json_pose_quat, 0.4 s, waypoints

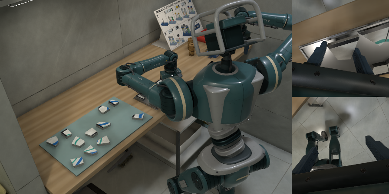R 293 -253 265, 0 0 -100, 0 -100 0, 110. L 445 44 44, 0 0 -100, 9 100 0, 59. Base. Camera -832 646 1033, 76 -27 -59, -37 -93 -6
{"right": {"position": [0.293, -0.253, 0.265], "rotation": [0.000, -1.000, 0.000, 0.000], "gripper": 0.110}, "left": {"position": [0.445, 0.044, 0.044], "rotation": [0.000, -0.047, -0.999, -0.001], "gripper": 0.059}, "base": [0.000, 0.000, 0.000]}

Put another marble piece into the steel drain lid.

{"left": {"position": [0.445, 0.044, 0.031], "gripper": 0.053}}
